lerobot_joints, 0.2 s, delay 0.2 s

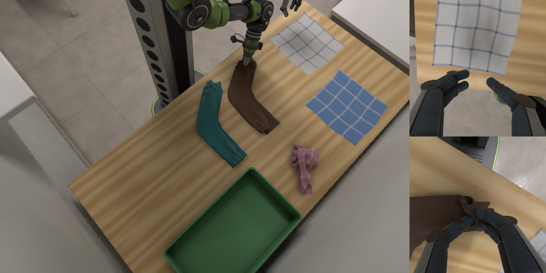R joints -64 6 60 -22 -94 -37, 257 69 815, -3 9 -100, -26 96 10, 0, tips 0 -13 144, 12 1 145, -12 0 146. L joints 39 -15 97 28 -106 32, 321 331 904, 21 1 -98, -28 -96 -7, 30, tips 0 24 145, 12 -23 146, -12 -23 146. Torso joints 843. Base. Camera 441 -624 1750, -16 29 -94, 86 51 1
{"right_j1.pos": -64.0, "right_j2.pos": 5.9, "right_j3.pos": 60.5, "right_j4.pos": -21.8, "right_j5.pos": -93.6, "right_j6.pos": -37.2, "right_grip.pos": 0, "right_thumb_x.pos": 0.0, "right_thumb_y.pos": -13.2, "right_thumb_z.pos": 143.6, "right_index_x.pos": 11.5, "right_index_y.pos": 0.7, "right_index_z.pos": 145.0, "right_middle_x.pos": -11.5, "right_middle_y.pos": -0.1, "right_middle_z.pos": 146.2, "left_j1.pos": 39.3, "left_j2.pos": -14.7, "left_j3.pos": 96.7, "left_j4.pos": 28.3, "left_j5.pos": -106.4, "left_j6.pos": 31.9, "left_grip.pos": 24, "left_thumb_x.pos": 0.0, "left_thumb_y.pos": 24.3, "left_thumb_z.pos": 145.2, "left_index_x.pos": 11.5, "left_index_y.pos": -23.1, "left_index_z.pos": 146.3, "left_middle_x.pos": -11.5, "left_middle_y.pos": -23.3, "left_middle_z.pos": 146.4, "t1.pos": 843.1, "forward.pos": 0.0, "left.pos": 0.0, "turn_left.pos": 0.0}

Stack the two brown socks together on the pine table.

{"right_j1.pos": -62.8, "right_j2.pos": 3.1, "right_j3.pos": 66.0, "right_j4.pos": -20.9, "right_j5.pos": -93.5, "right_j6.pos": -39.1, "right_grip.pos": 0, "right_thumb_x.pos": 0.0, "right_thumb_y.pos": 8.5, "right_thumb_z.pos": 132.5, "right_index_x.pos": 11.5, "right_index_y.pos": -15.1, "right_index_z.pos": 135.9, "right_middle_x.pos": -11.5, "right_middle_y.pos": -18.5, "right_middle_z.pos": 135.5, "left_j1.pos": 39.3, "left_j2.pos": -14.7, "left_j3.pos": 96.7, "left_j4.pos": 28.3, "left_j5.pos": -106.3, "left_j6.pos": 31.9, "left_grip.pos": 24, "left_thumb_x.pos": 0.0, "left_thumb_y.pos": 24.0, "left_thumb_z.pos": 145.2, "left_index_x.pos": 11.5, "left_index_y.pos": -22.9, "left_index_z.pos": 146.2, "left_middle_x.pos": -11.5, "left_middle_y.pos": -23.6, "left_middle_z.pos": 146.5, "t1.pos": 843.2, "forward.pos": 0.0, "left.pos": 0.0, "turn_left.pos": 0.0}
